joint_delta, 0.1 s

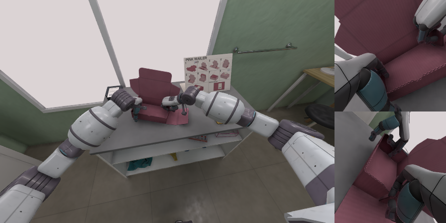R joints 72 44 -62 102 56 -45 -15, 746 -95 30, 28 -2 -96, 47 88 12, 0, tips 23 43 133, 29 63 133, 9 56 74. L joints 60 34 -45 110 24 -83 35, 719 119 56, 1 11 -99, -98 20 2, 60, tips 21 -4 153, 21 -112 155, 8 -55 93. Torso joints 460. Base. Head -8 49. Camera 199 -11 636, 66 -9 -75, -14 -99 0

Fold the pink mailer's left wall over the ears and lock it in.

R490496494479503514490500t504516493i501489494m500499505 L505506502495491498497500t500500500i500500500m501500500 T499 B500500500
